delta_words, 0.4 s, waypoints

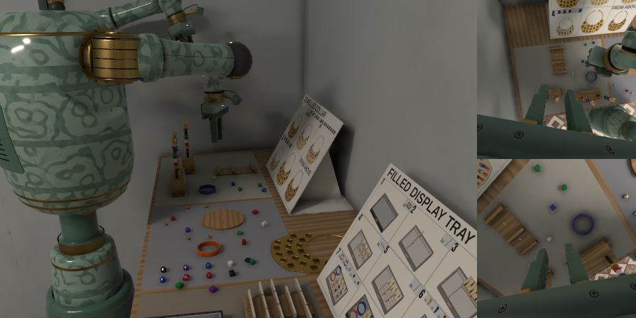R -87 427 1478, 0 100 0, -35 0 -94, 26. L -160 183 1644, 38 92 -10, -24 0 -97, 26. Base. Camera 591, -1 32 95, 100 4 0

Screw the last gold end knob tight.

done
